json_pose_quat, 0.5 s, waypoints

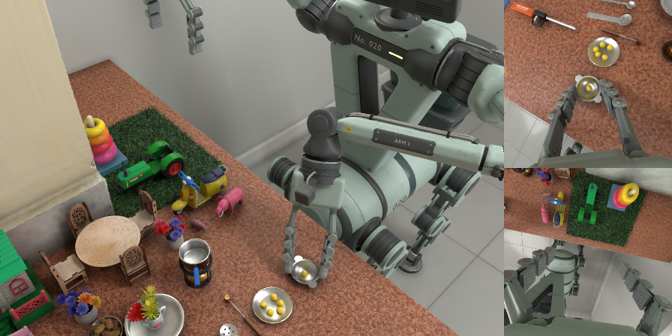R 528 -172 279, 0 0 -100, 0 -100 0, 116. L 560 219 27, 40 30 -86, 60 -80 0, 45. Camera 936 502 691, -48 -54 -69, -75 66 0
{"right": {"position": [0.528, -0.172, 0.279], "rotation": [0.000, -1.000, 0.000, 0.000], "gripper": 0.116}, "left": {"position": [0.560, 0.219, 0.027], "rotation": [0.082, -0.915, -0.308, -0.248], "gripper": 0.045}}

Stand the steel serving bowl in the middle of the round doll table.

{"right": {"position": [0.528, -0.173, 0.279]}, "left": {"position": [0.560, 0.219, 0.045], "rotation": [0.082, -0.916, -0.306, -0.247], "gripper": 0.036}}
